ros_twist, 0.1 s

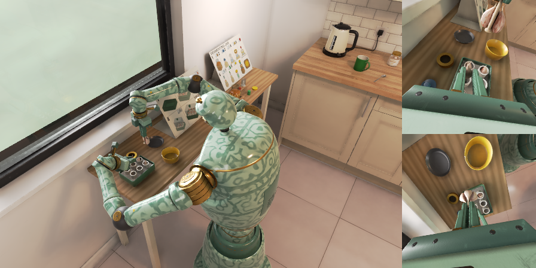R 547 13 1012, 1 1 -100, -96 27 -1, 4. L 567 106 901, 3 -82 -57, -100 -3 0, 16. Base. Camera -282 815 1983, 39 -64 -66, -85 -52 0

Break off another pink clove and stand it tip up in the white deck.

right_twist: {linear: {x: 0.000, y: 0.000, z: 0.000}, angular: {x: 0.00, y: 0.00, z: 0.00}}
right_gripper: {position: 0.000}
left_twist: {linear: {x: -0.001, y: -0.002, z: -0.035}, angular: {x: 0.00, y: 0.00, z: 0.00}}
left_gripper: {position: 0.010}
cmd_vel: {linear: {x: 0.000, y: 0.000}, angular: {z: 0.00}}
